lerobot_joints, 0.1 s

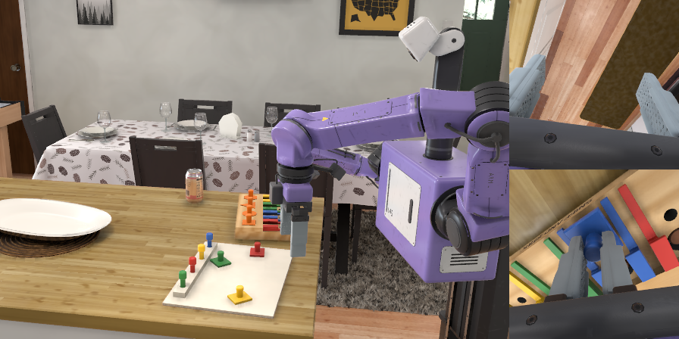R joints 133 128 59 118 -60 -134 77, 285 -551 76, 0 0 -100, 54 84 0, 18. L joints 170 28 22 108 -4 -89 55, 441 225 304, 0 0 -100, 0 100 0, 94. Torso joints 826. Base. Camera 659 1235 757, -13 -95 -29, -99 13 2
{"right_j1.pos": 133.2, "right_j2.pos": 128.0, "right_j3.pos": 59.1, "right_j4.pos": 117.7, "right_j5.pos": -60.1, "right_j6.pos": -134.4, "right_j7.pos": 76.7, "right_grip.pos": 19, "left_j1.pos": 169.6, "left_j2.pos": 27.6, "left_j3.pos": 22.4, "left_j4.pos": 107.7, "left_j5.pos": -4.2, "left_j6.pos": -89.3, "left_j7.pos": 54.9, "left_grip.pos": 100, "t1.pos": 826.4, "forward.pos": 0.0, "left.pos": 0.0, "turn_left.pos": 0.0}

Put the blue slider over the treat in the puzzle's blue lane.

{"right_j1.pos": 135.5, "right_j2.pos": 126.7, "right_j3.pos": 55.4, "right_j4.pos": 115.5, "right_j5.pos": -63.2, "right_j6.pos": -131.8, "right_j7.pos": 75.0, "right_grip.pos": 0, "left_j1.pos": 169.5, "left_j2.pos": 27.6, "left_j3.pos": 22.4, "left_j4.pos": 107.7, "left_j5.pos": -4.2, "left_j6.pos": -89.3, "left_j7.pos": 54.9, "left_grip.pos": 100, "t1.pos": 826.5, "forward.pos": -0.1, "left.pos": 0.0, "turn_left.pos": 0.0}
